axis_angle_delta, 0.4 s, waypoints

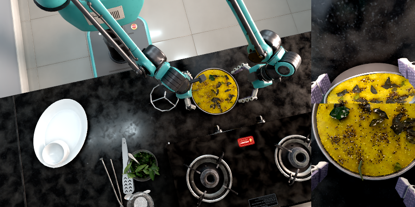R 551 307 880, 5 37 -93, 99 -14 0, 116. L 567 505 880, -1 -37 -93, 100 -3 0, 116. Camera 738 112 1863, -18 3 -98, 22 98 -1

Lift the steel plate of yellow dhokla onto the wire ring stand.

right position: 0.0 0.5 -0.3; rotation: -0.72 -0.38 0.58 0.1; gripper: 9.0
left position: -0.1 -0.4 -0.2; gripper: 9.0
